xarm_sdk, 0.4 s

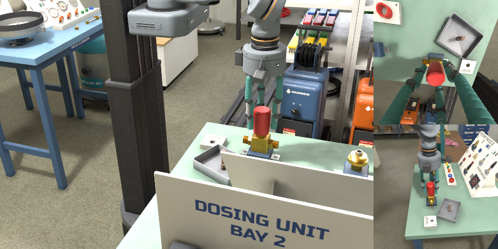R 489 -394 108, 0 0 -100, -65 -76 0, 52. Camera 694 -1343 654, -35 80 -50, 93 37 -5
arm.set_servo_cartesian([488.8, -393.5, 108.0, -179.9, -0.1, -40.9])
arm.set_gripper_position(342)

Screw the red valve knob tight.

arm.set_servo_cartesian([488.8, -393.5, 108.1, -179.9, -0.1, -11.0])
